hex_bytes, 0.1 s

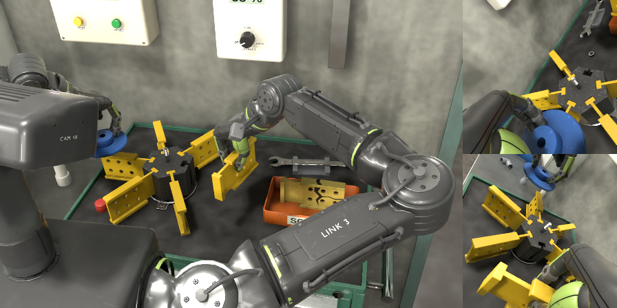R -32 646 791, 0 100 1, -78 0 62, 0, tips 14 37 124, 23 51 126, 5 53 125, -11 43 55, -22 42 51. L -324 625 885, 0 100 0, -70 0 -72, 39, tips 15 -20 124, 24 -74 125, 6 -74 125, -10 -43 56, -22 -42 51. Base. Camera 1762, -4 62 79, 100 6 0

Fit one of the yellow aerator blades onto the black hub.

7F08508057F87FD8EBFFE800800800800800800800800800800800800800800800800800800800800800BFD800800800800800800800800800800800800800800800800800800
